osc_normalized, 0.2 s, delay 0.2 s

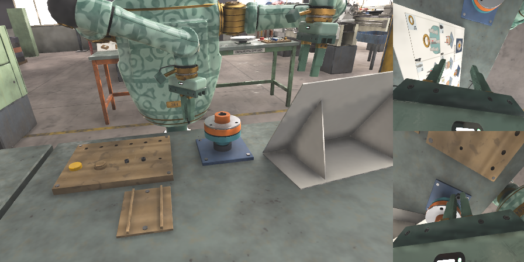R 333 40 115, -1 -2 -100, -75 -67 2, 11. L 387 375 243, 0 -9 -100, -100 -2 0, 59. Base. Camera 1065 1 408, -90 8 -43, 11 99 -5

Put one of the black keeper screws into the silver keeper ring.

[-0.075, 0.181, 0.056, 0.001, 0.010, 0.572, 0.99, 0.000, 0.000, 0.000, 0.000, 0.000, 0.000, -0.08, 0.000, 0.000, 0.000]
